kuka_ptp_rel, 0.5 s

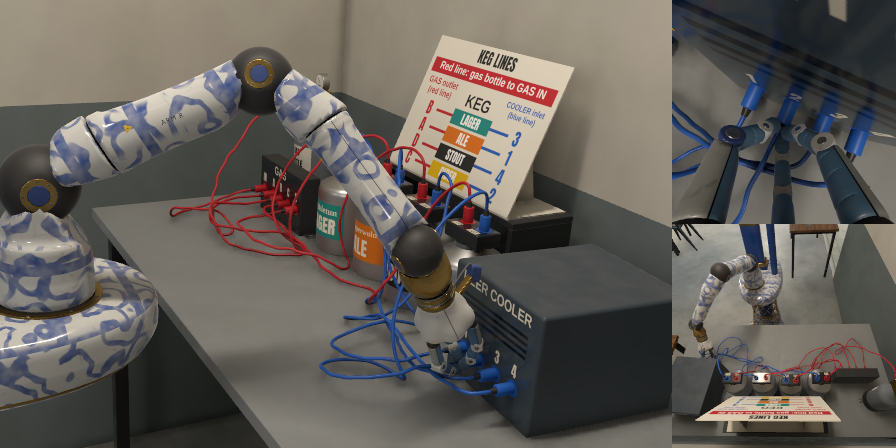R joints 10 59 -28 86 81 41 13, 650 -222 828, 50 13 -86, -12 -97 -22, 5, tips 0 -13 147, 0 5 146, -12 4 148. Torso joints 544. Base. Camera -122 -1206 1478, 45 83 -33, 89 -46 6

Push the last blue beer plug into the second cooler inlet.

PTP_REL {A1 -0.70, A2 -0.30, A3 -1.03, A4 1.43, A5 1.57, A6 0.52, A7 -1.51}
GRIP(2.2)
SET_thumb({thumb_x 0.0, thumb_y -9.0, thumb_z 1.8})
SET_index({index_x 13.4, index_y 8.4, index_z 4.1})
SET_middle({middle_x -11.1, middle_y 5.6, middle_z 3.6})
SET_base({forward 0.3, left -0.1, turn_left 0.03})
